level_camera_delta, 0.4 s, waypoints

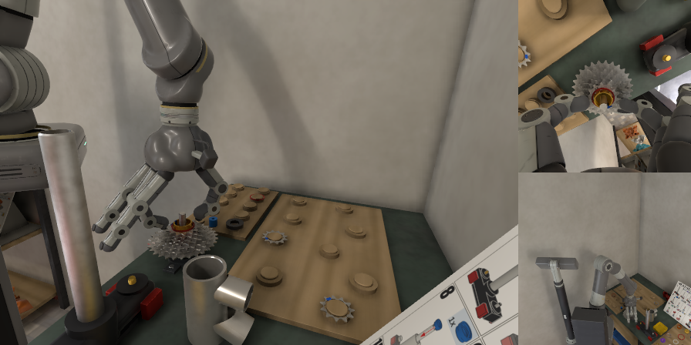R -131 244 447, -3 100 -2, -79 -4 -61, 47, tips 0 -36 158, 30 122 159, 0 34 161, -30 123 159. Camera 320, 1 31 95, 100 -4 0

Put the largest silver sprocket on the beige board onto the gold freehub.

R514470504501479500502t500499500i500502499m500501500r500502499
